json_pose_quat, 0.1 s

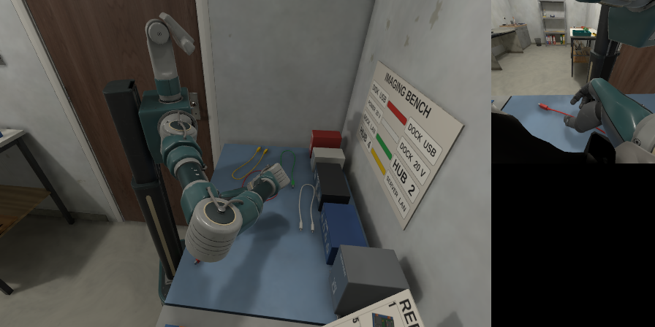R 154 -302 902, -47 -39 -79, -76 64 14, 14, tips 15 26 125, 15 67 125, 6 43 74, -10 40 66, -21 39 60. Base. Camera 109 -827 1509, 19 79 -59, 97 -24 -1
{"arm": {"position": [0.154, -0.302, 0.902], "rotation": [0.314, 0.418, -0.850, 0.073], "gripper": 0.014, "thumb": [0.015, 0.026, 0.125], "index": [0.015, 0.067, 0.125], "middle": [0.006, 0.043, 0.074], "ring": [-0.010, 0.040, 0.066], "little": [-0.021, 0.039, 0.060]}, "base": [0.000, 0.000, 0.000]}

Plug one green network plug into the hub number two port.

{"arm": {"position": [0.155, -0.301, 0.902], "rotation": [0.314, 0.418, -0.849, 0.074], "gripper": 0.015, "thumb": [0.014, 0.025, 0.125], "middle": [0.006, 0.043, 0.075], "little": [-0.021, 0.039, 0.059]}, "base": [0.009, 0.018, 0.102]}
